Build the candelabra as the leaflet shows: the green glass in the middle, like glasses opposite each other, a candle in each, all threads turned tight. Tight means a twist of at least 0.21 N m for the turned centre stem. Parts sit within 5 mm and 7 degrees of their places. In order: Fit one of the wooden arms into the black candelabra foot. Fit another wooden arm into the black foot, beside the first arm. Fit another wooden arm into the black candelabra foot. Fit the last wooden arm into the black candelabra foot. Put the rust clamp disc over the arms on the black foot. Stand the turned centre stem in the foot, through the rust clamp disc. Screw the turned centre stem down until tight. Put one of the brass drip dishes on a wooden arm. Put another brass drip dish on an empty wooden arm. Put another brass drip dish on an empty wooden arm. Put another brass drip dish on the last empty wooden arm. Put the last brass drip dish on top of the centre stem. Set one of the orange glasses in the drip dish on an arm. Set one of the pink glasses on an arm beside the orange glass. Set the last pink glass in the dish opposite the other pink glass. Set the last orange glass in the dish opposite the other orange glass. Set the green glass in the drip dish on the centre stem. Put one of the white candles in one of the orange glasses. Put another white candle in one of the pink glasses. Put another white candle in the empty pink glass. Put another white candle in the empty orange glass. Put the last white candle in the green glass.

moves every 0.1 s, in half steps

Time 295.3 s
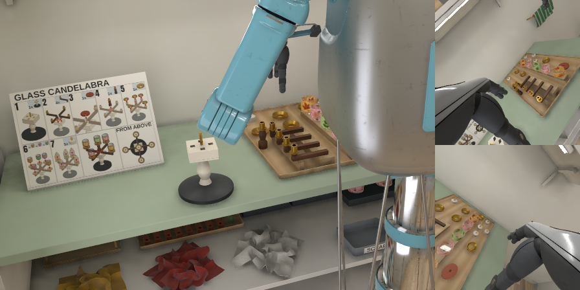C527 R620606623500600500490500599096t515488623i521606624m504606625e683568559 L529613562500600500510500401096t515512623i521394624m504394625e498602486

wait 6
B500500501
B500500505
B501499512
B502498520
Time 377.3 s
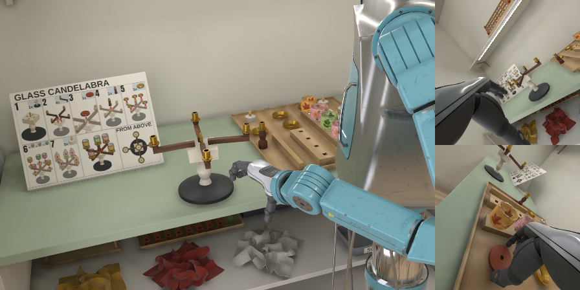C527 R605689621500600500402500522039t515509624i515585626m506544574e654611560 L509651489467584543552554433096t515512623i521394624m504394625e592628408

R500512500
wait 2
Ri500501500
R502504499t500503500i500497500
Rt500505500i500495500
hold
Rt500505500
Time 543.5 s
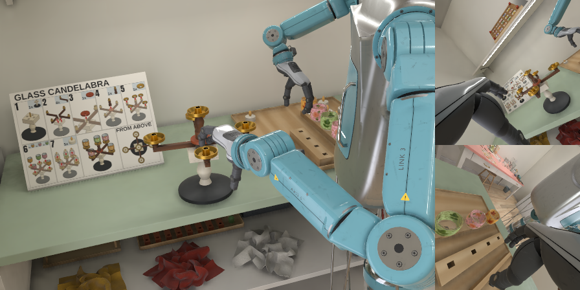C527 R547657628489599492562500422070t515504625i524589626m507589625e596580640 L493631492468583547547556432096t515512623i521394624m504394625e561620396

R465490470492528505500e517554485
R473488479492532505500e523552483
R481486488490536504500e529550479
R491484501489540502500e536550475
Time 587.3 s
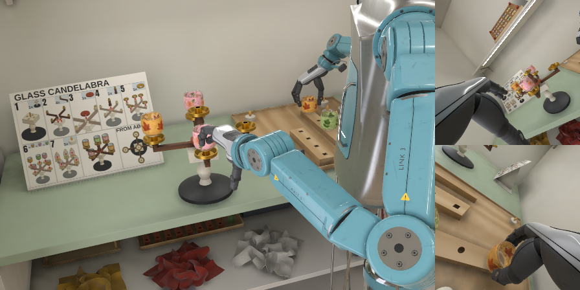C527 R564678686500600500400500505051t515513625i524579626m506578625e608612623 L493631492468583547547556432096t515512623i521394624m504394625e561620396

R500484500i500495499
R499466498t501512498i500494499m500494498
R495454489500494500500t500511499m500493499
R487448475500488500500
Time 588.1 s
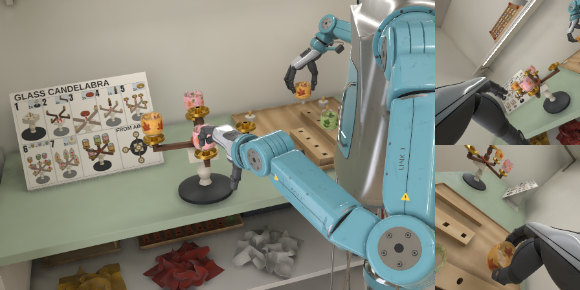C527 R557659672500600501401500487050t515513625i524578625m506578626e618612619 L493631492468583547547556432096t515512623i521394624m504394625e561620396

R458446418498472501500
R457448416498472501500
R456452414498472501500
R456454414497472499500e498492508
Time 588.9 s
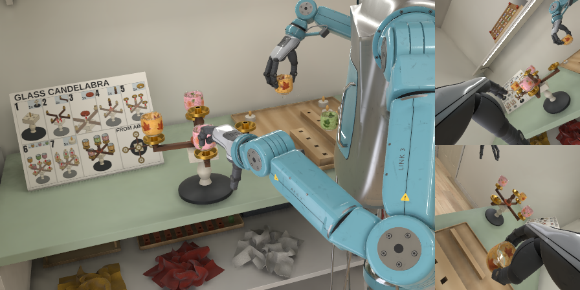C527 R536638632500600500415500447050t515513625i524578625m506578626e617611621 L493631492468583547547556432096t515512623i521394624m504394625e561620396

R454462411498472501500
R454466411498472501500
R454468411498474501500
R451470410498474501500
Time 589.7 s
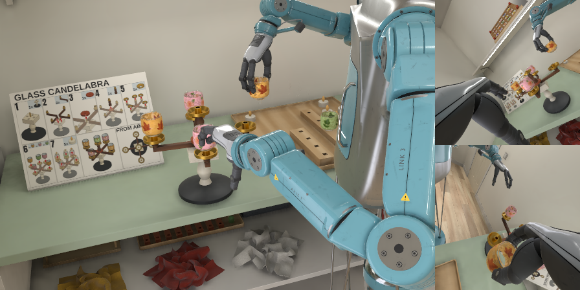C527 R517626595501600500432501426050t515513625i524578625m506578626e595602632 L493631492468583546547556432096t515512623i521394624m504394625e561620396

R450492409e418520485
R450500413
R464510435
R478516462
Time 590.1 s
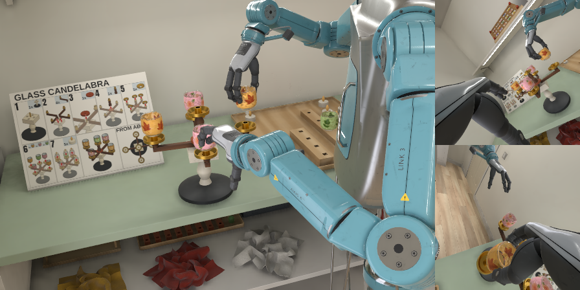C527 R507627577501600500433500426050t515513625i524578625m506578626e579607628 L493631492468583547547556432096t515512623i521394624m504394625e561620396

R491512482
hold
hold
hold
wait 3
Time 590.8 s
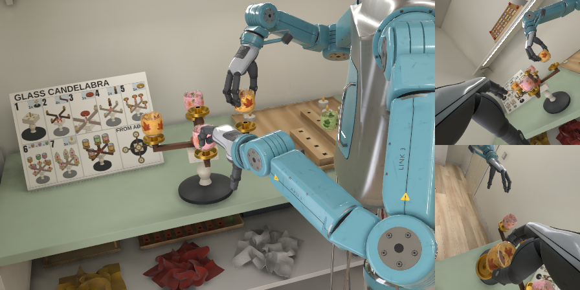C527 R507628575500600499432499426050t515513625i524578625m506578626e578609626 L493631492468583547547556432096t515512623i521394624m504394625e561620396

R498502501501500502500
R498508501504500502500
R500510500504500502500
R500510500504500502500
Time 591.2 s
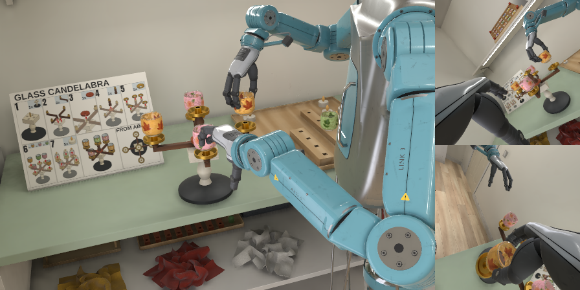C527 R506629576499600501432500426050t515513625i524578625m506578626e578609626 L493631492468583547547556432096t515512623i521394624m504394625e561620396

R500510500
R500512500
R500512500
R500510500
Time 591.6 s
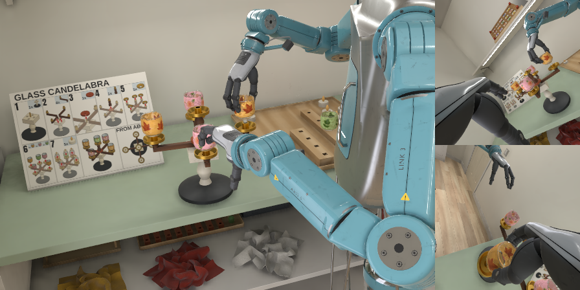C527 R506632576498600502432500426050t515513625i524578625m506578626e579610626 L493631492468583547547556432096t515512623i521394624m504394625e561620396

R500510500
R500510500
R500510500
R500510500
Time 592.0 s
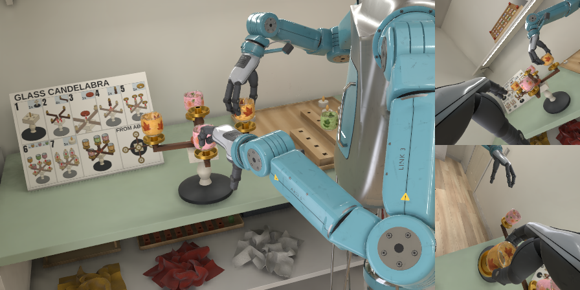C527 R506634576498600502432500426050t515513625i524578625m506578626e580610626 L493631492468583547547556432096t515512623i521394624m504394625e561620396

R500512500
R500510500
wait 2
R500502500t501508499i500497500m500496499
Rt500502500i500499500m500499500
Rt500499500i500501500m500501500
Rt500499500i500502500m500502500
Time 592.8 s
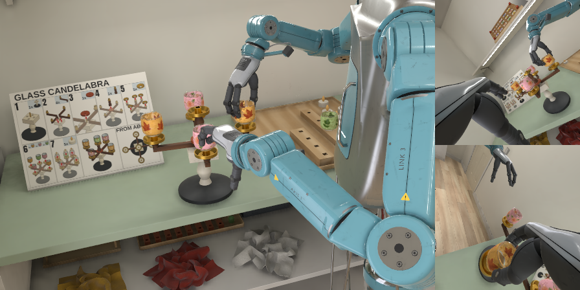C527 R506636576498600502432500426053t515511625i524579625m506579626e581611626 L493631492468583547547556432096t515512623i521394624m504394625e561620396

Rt500498500i500502500m500502500
Rt500498500i500503500m500503500
Rt500494500i500506500m500508500
Rt500494500i500508500m500509500
hold
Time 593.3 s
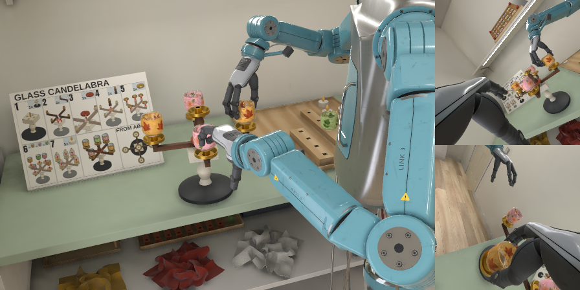C527 R506636576498600502432500426062t515507625i524585625m506585626e581611625 L493631492468583547547556432096t515512623i521394624m504394625e561620396

hold
R500494500
R500476500
R502454503
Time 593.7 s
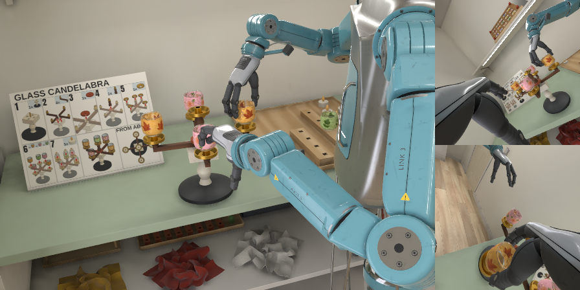C527 R506634576498600502432500426070t515504625i524589625m506589626e580610626 L493631492468583547547556432096t515512623i521394624m504394625e561620396

R509438518
R520440539
R539462565e555462532
R551488586e585466527
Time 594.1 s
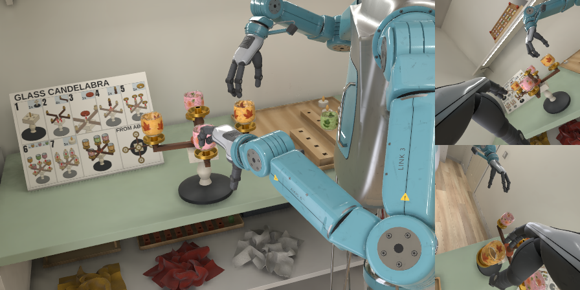C527 R511622584498600502432500426070t515504625i524589625m506589626e585603631 L493631492468583547547556432096t515512623i521394624m504394625e561620396

R560506592e597482512
R562518588e592508489
R563524586500502500500
R566528583500508500500
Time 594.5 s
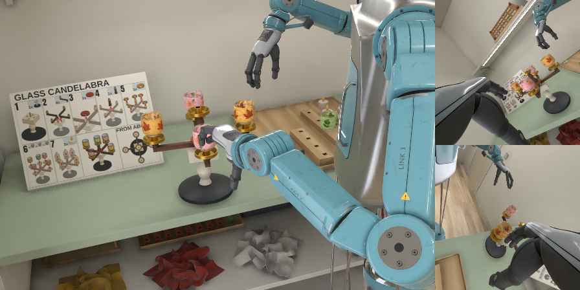C527 R522624601497600502432499426070t515504625i524589625m506589626e605604630 L493631492468583547547556432096t515512623i521394624m504394625e561619396

R570534581501518497500
R572538580501528497500
R574542576501530497500
R576544573501530497500
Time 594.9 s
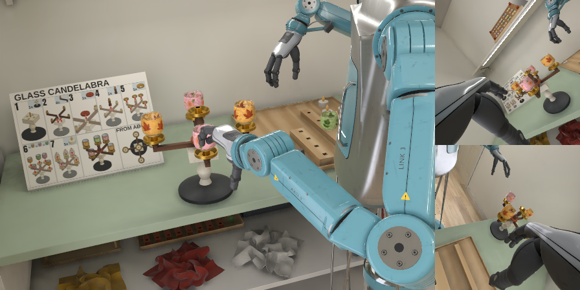C527 R540632620498600501421499439070t515504625i524589625m506589626e621611619 L493631492468583547547556432096t515512623i521394624m504394625e561619396

R577546570499532498500
R577548567499532498500
R577552563499530498500
R575556559501530497500
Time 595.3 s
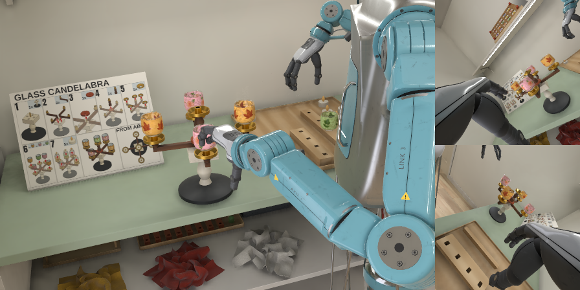C527 R556643635498600500409499459070t515504625i524589625m506589626e632614607 L493631492468583547547556432096t515512623i521394624m504394625e561619396

R574560555501530497500
R571564550499530498500
R562570539499528498500
R549568529501524497500
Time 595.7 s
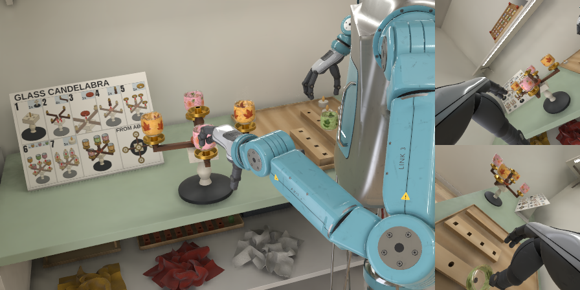C527 R570655645499600500402499478070t515504625i524589625m506589626e637617598 L493631492468583547547556432096t515512623i521394624m504394625e561619396

R528558515502514499500
R511542507502506499500
R504520502
R500506500
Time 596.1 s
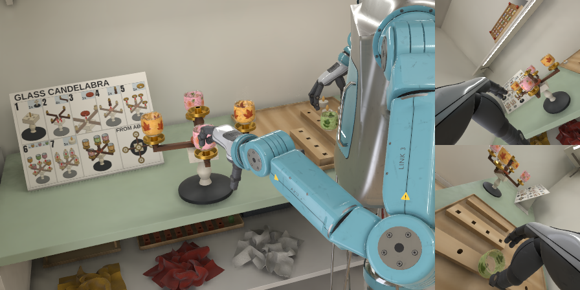C527 R576666648500600500401500487070t515504625i524589625m506589626e637619595 L493631492468583547547556432096t515512623i521394624m504394625e561619396

R499500498500500500500
hold
hold
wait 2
R501512502
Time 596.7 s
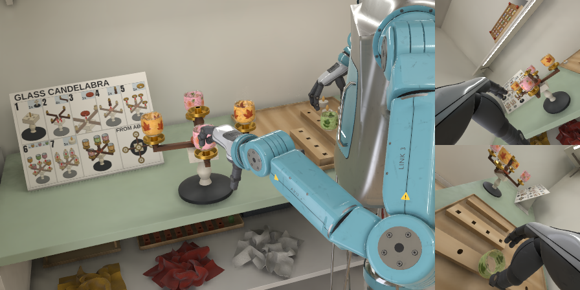C527 R576666648500600500401500487070t515504625i524589625m506589626e637619594 L493631492468583547547556432096t515512623i521394624m504394625e561619396

R499528503
R499540503
R500546500
R502540499
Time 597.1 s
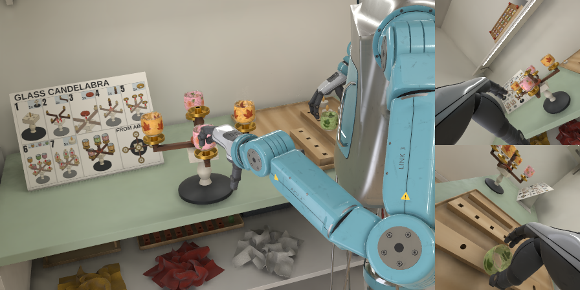C527 R576674648500600500401500487070t515504625i524589625m506589626e635621594 L493631492468583547547556432096t515512623i521394624m504394625e561619396

R500528500t500502500i499497500m500497500
R500516500t500505500i499494500m500495500
R500508500
Rt500504500i500495500m500495500
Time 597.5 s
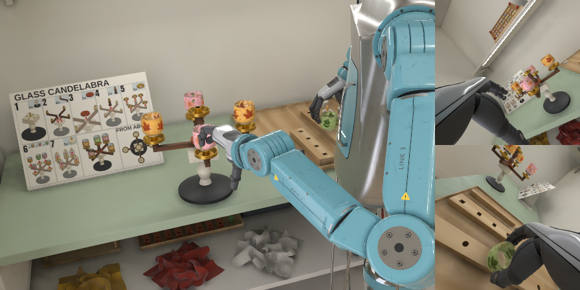C527 R576678648500600500401500487061t515508625i523584625m506585626e634622593 L493631492468583547547556432096t515512623i521394624m504394625e561619396

Rt500504500i500495500m500495500
Rt500504500i500495500m500495500
Rt500504500i500495500m500494500
Rt500504500i501500500m500494500
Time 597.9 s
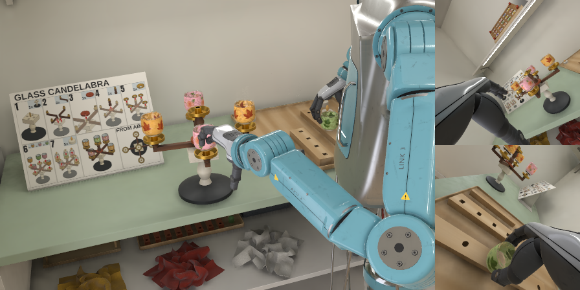C527 R576678648500600500401500487052t515511625i524579625m506579626e633622593 L493631492468583547547556432096t515512623i521394624m504394625e561619396

Rt500501500i501500500m500499500
Rt500505500i500498500m500498499
Rt500509499i499495499m500496498
R501498502t500511499m500495498
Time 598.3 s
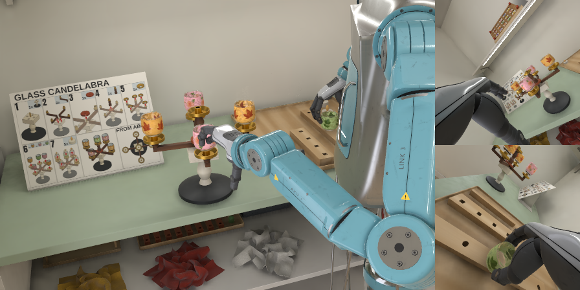C527 R576678648500600500401500487051t515512625i524578625m506579625e633622593 L493631492468583547547556432096t515512623i521394624m504394625e561619396

R500484500
R500466500t501511499i500494500m500494499
R494450499
R482438497498502501500
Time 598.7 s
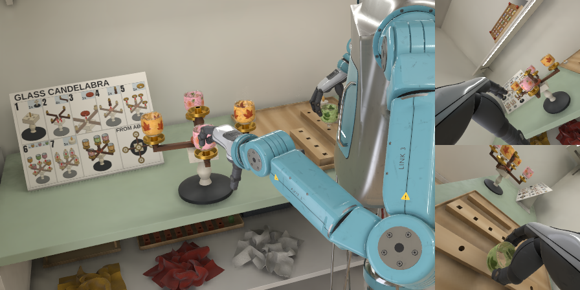C527 R575670648500600500401500488050t515513624i524578625m506578625e635620594 L493631492468583547547556432096t515512623i521394624m504394625e561619396

R460428492e497496514
R441422485500504500500
R428424479500504500500
R422430473
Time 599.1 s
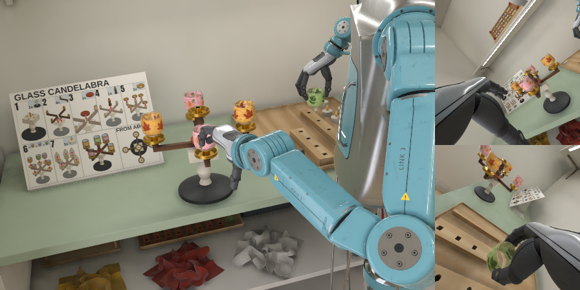C527 R564655645500600500401500490050t515513624i524578625m506578625e633619599 L493631492468583547547556432096t515512623i521394624m504394625e561620396

R420434470500504500500
R418436467
R417440462498504501500
R416444460499504503500
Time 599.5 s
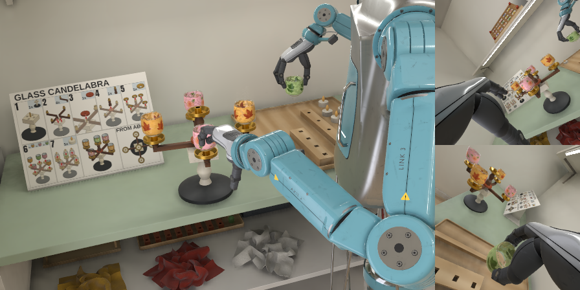C527 R544640637500600500400500493050t515513624i524578625m506578625e626618608 L493631492468583547547556432096t515512623i521394624m504394625e561620396

R417446458499504503500
R418448452498504501500
R419450449
R419450447500504500500
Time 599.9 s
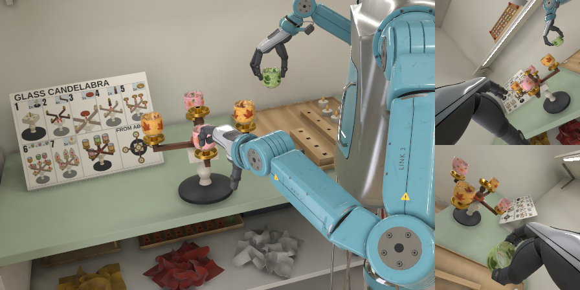C527 R526629626500600500400500495050t515513624i524578625m506578625e613615618 L493631492468583546547556432096t515512623i521394624m504394625e561620396

R420454444e423478543
R420456439499504503500
R422458436499504503500
R425460434498504501500
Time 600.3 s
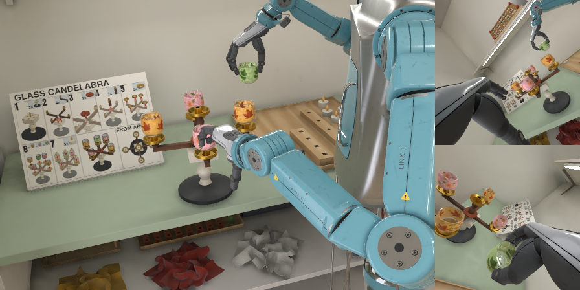C527 R511621615500600500400500498050t515513624i524578625m506578625e595609628 L493631492468583546547556432096t515512623i521394624m504394625e561619396

R426464431498504501500e400480511
R427468425498504501500e390494491
R428470420e390502475
R430472419499502503500
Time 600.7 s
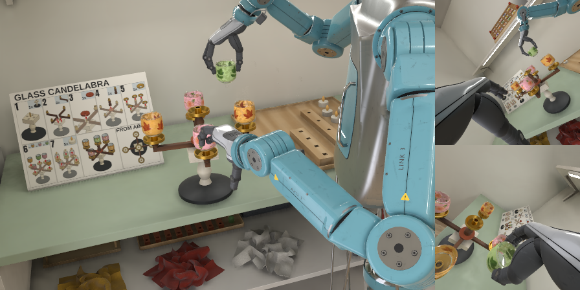C527 R495614599501600500400501501050t515513624i524578625m506578625e572606627 L493631492468583546547556432096t515512623i521394624m504394625e561620396

R434476417499504503500
R439482413498504501500
R442490411
R449498414501502502500
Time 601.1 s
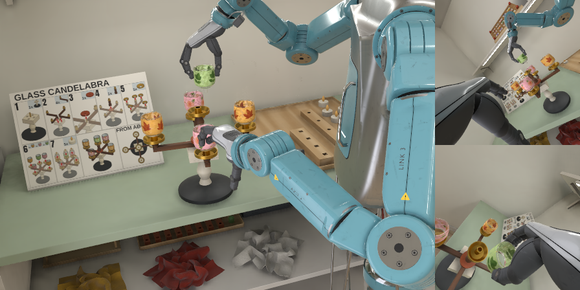C527 R481610580500600499400500504050t515513624i524578625m506578625e551606615 L493631492468583546547556432096t515512623i521394624m504394625e561620396

R464508435
R480514461498502501500
R493512481
hold
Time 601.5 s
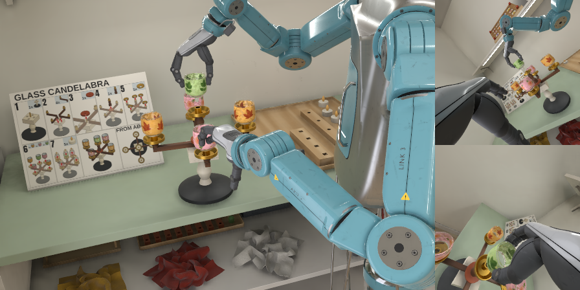C527 R476612570500600499400500505050t515513624i524578625m506578625e544607608 L493631492468583547547556432096t515512623i521394624m504394625e561620396

hold
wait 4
R500502500
R500506500498500501500
R500510500497500499500
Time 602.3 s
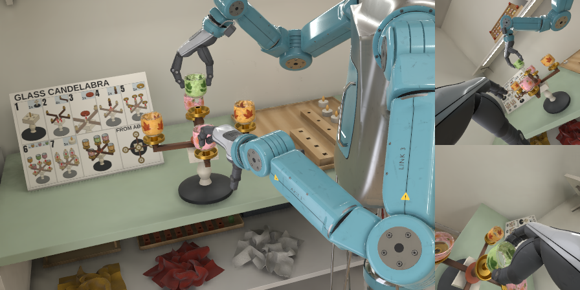C527 R476613570500600499400500505050t515513624i524578625m506578625e545607608 L493631492468583547547556432096t515512623i521394624m504394625e561619396

R500512500497500499500
R500512500
R500510500
R500510500
